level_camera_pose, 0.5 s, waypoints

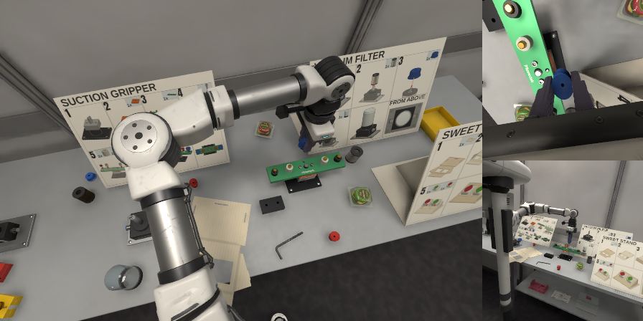R 165 517 344, -1 100 0, -21 0 98, 25. Base. Camera 655, -3 87 49, 100 4 0
R541629336499600500479500598025 B500500500

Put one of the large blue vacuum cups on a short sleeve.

R562622331500600500478500598015
